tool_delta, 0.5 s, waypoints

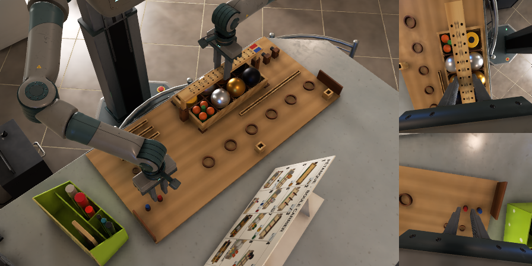R -133 1218 524, 0 100 0, -76 0 -65, 30. L 80 1140 966, 0 100 1, -65 0 76, 40. Base. Camera 2181, 0 85 53, 100 0 0

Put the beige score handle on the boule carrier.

R500500500 L500500502500500500516 B500500500
